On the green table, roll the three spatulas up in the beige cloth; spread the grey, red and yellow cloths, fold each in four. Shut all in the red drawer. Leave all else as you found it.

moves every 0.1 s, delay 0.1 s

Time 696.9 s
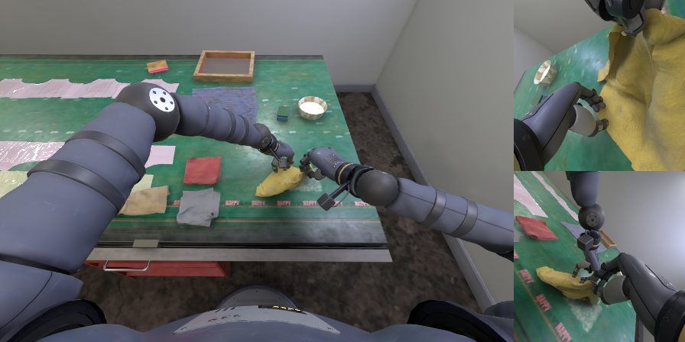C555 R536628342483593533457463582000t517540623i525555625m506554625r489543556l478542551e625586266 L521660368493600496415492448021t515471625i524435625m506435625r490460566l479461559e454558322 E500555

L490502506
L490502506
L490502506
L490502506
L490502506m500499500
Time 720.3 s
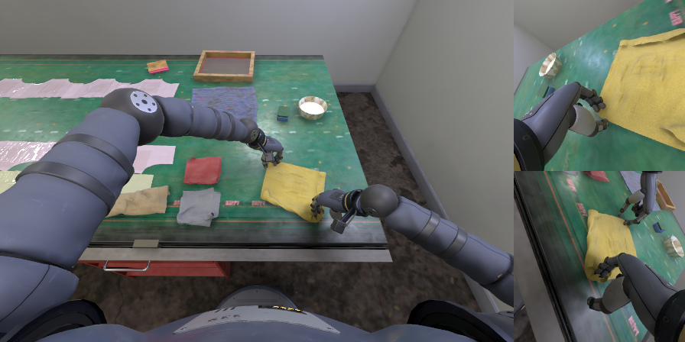C555 R554658317510598486443517580050t515514624i524579625m507580625r490540566l478539559e622598250 L512660373493600496415492448020t515471625i524436626m507436625r490460566l479461559e447561323 E500555

R505500492
R505500492
R505500491
R505500492 Li499498500
R505501492
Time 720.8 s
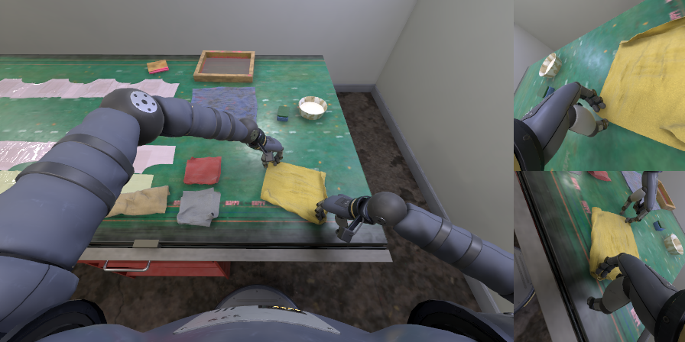C555 R556658312510598486443517580051t515514624i524580625m507580625r490540566l478539559e625595248 L512660373493600496415492448020t515471625i524436626m507436625r490460566l479461559e447561323 E500555

R505500492
R505500491
R505500492500499500500 Li500498500
R504500492
R505500492 Li501499500
